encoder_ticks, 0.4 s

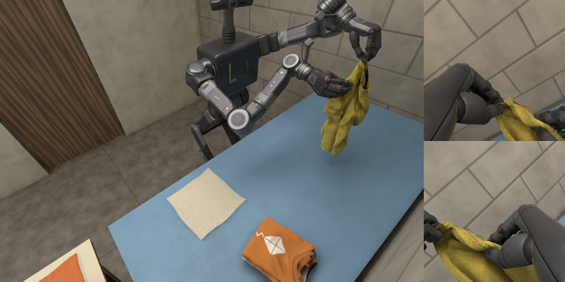R joints 72 5 -57 103 -9 -93 136, 575 57 1253, 79 58 -20, 61 -79 9, 0, tips 14 35 126, 20 50 125, 4 51 126, -13 47 122, -28 49 109. L joints 113 29 -71 90 57 -84 57, 579 101 1336, 42 -7 -90, -91 1 -42, 0, tips 14 -41 125, 21 -51 126, 4 -50 125, -12 -47 122, -28 -48 109. Torso joints 324. Base. Camera 873 -732 1712, -61 39 -69, 61 79 -9
2867,2100,1395,3223,1945,993,3592,0,14,35,126,20,50,125,4,51,126,-13,47,122,-28,49,109,3329,2381,1241,3068,2698,1093,2699,0,14,-41,125,21,-51,126,4,-50,125,-12,-47,122,-28,-48,109,324,0,0,2048

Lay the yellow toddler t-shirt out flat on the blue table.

2909,2179,1428,3261,2117,1047,3441,0,16,58,118,20,39,122,5,46,123,-13,47,122,-28,49,109,3303,2409,1270,3089,2718,1127,2716,0,17,-62,117,20,-39,121,4,-45,123,-12,-47,122,-28,-48,109,325,0,0,2048
